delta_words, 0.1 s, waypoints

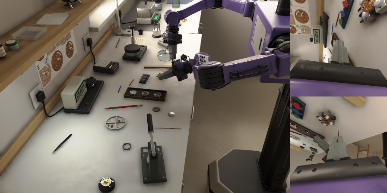R 118 680 1295, -2 81 -58, 81 35 46, 2. L 50 720 1165, -93 38 3, 38 92 -6, 0. Base. Camera 1674, -2 58 81, 100 4 0

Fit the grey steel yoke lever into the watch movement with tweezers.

R left 4 up 1 near 2 tipaway 1 cw 6 tipright 6 close 2 L up 1 ccw 1 B500500500
